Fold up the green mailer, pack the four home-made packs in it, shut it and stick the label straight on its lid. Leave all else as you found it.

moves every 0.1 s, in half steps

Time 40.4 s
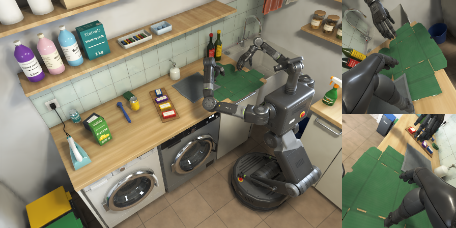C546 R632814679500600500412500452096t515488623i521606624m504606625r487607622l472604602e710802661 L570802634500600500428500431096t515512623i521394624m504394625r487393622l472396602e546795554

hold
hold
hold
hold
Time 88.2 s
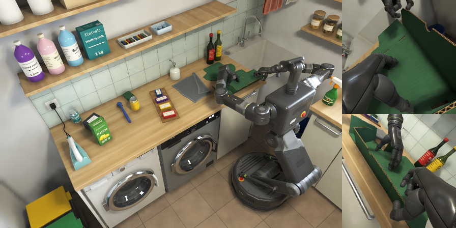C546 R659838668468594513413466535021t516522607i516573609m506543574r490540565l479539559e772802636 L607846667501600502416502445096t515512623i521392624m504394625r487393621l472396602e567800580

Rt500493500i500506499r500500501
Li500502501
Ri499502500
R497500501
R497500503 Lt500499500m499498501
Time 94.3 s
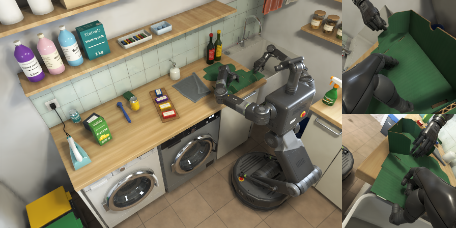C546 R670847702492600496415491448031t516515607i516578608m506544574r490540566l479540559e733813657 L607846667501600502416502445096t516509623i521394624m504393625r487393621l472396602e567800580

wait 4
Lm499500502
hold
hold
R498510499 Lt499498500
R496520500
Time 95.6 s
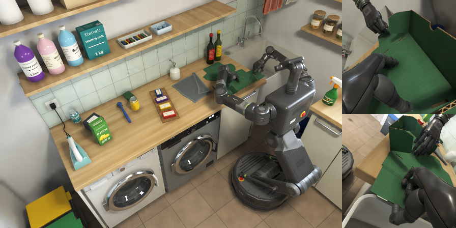C546 R668851701493600496415491448031t516515607i516578608m506544574r490540566l479540559e732814656 L607846667502600502416503445096t516509622i521394624m504393626r487393621l472396602e567800580

R492498494 Lm498500500
R493498495
R493498495t500501500 Lt499499501
hold
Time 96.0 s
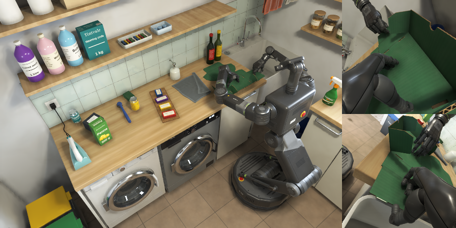C546 R668850701493600496415491449032t516514608i516578608m506544574r490540566l479540559e732815656 L608846667501600502416502445096t515510623i521394624m504394625r487393621l472396602e567800580

R493492495
R493484495t500502499
R492472494
R488466493
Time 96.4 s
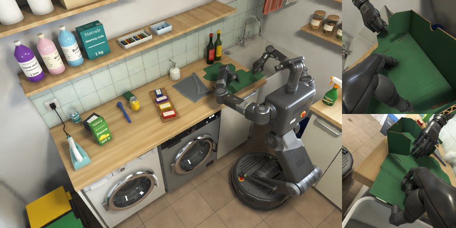C546 R668847700493600496415492449032t516514608i516578608m506544574r490540566l479540559e732814657 L608846667501600502416502445096t515509623i521394624m504394625r487393621l472396602e567800580

R483458488 Lt500498500m499498501
R480456485t499504498e498484506
R473456482e495482507
R469462480
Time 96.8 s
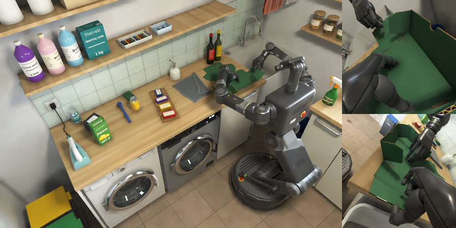C546 R665840699493600496414492449032t516514608i516578608m506544574r490540566l479539559e732811658 L607846667501600502416502445096t515509623i521394624m504394625r487393621l472396602e567800580

R465466476t499504498 Lt500498501
R461472474
R459478474 Lt501498501m499498501
R457486473
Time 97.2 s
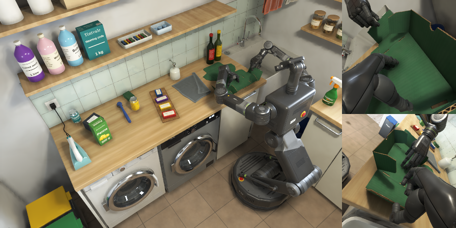C546 R658834694493600496415492449028t516518606i516578608m506544574r490540566l479540559e730809658 L607846667501600502416502445096t515508623i521394624m504394625r487393621l472396602e567800580

R455494472 Lt501499500
R457500473
R458504471t500499500 Lt502500500
R460508472t500498500
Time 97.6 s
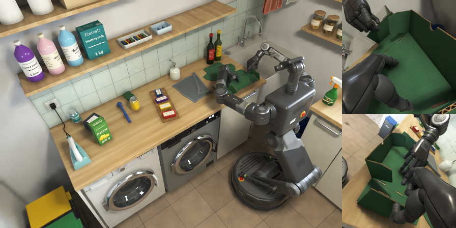C546 R650834689493600496415492448028t515518606i516578608m506544574r490540566l479540559e726811659 L607846667501600502416502445096t515508623i521394624m504393625r487393621l472396602e567800580

R462516473
R466520477t500498500
R479514484
R493502495
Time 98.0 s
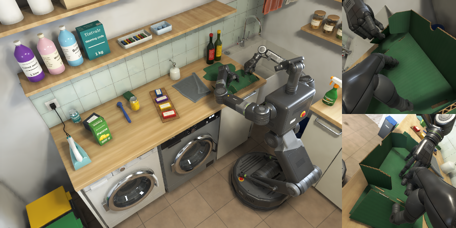C546 R644837685493600496415491448030t515516607i516578608m506544574r490540566l479540559e724813658 L607846667501600502416502446096t515508623i521394624m504394625r487393621l472396602e567800580

R513480510
R525460524t501499500
R519456541501506503500
R502466555503512503500
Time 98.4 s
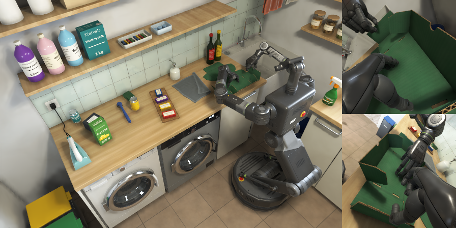C546 R648830691491600496414491451031t516515607i516578608m506544574r490540566l479540559e724810659 L607846667501600502416502446096t515508623i521394624m504394625r487393621l472396602e567800580

R481478570506518502500 Lt502500500
R463486580506520502500e447466512
R458498582505522504500
R458510576507522505500
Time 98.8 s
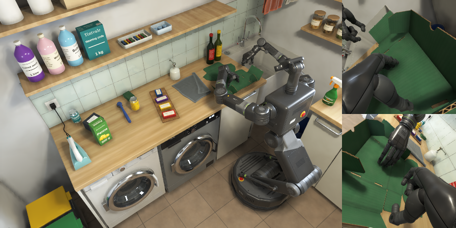C546 R641829707489599500408490463031t516515607i516578608m506544574r490540566l479540559e714804662 L607846667501600502416502446096t516508623i521394624m504394625r487393621l472396602e567800580

R467536560506516502500
R476560540504510502500
R485584524
R493588512
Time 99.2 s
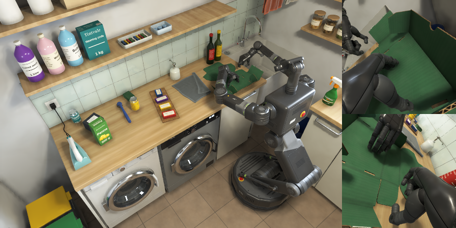C546 R637842715488599502406489468031t516515607i516578608m506544574r490540566l479540559e705805661 L607846667501600502416502446096t516508623i521394624m504393625r487393621l472396602e567800580

R496562505
R500524500
Lm498498500
R501498498
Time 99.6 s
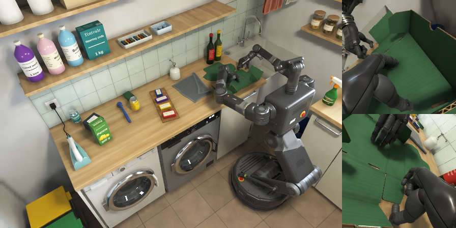C546 R636847715488599503406489468031t516515607i516578608m506544574r490540566l479540559e704808660 L607846667501600502416502446096t516508623i521394624m504393625r487393621l472396602e567800580

Lm498499500
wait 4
Lm499499501
hold
hold
R499510497
R497518497
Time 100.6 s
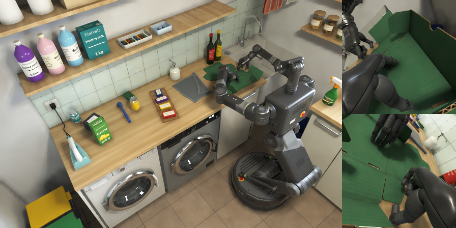C546 R636848715488599503406489468031t516515607i516578608m506544574r490540566l479540559e704808660 L607846667501600502416502446096t516508623i521394624m504393625r487393621l472396602e567800580

R493520495
R491512496
R492506494
R491504492
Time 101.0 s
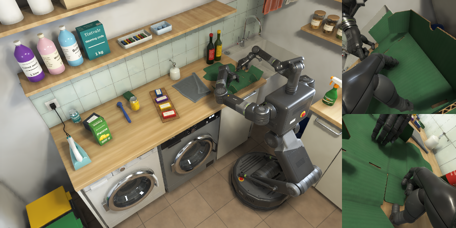C546 R635850715488599503406489468031t516515607i516578608m506544574r490540566l479540559e703810660 L607846667501600502416502446096t515508623i521394624m504393625r487393621l472396602e567800580

R492504492 Lm499499502
R493502495t500501500
R493500495500500500500t500501500
R493498495 Lm499499501
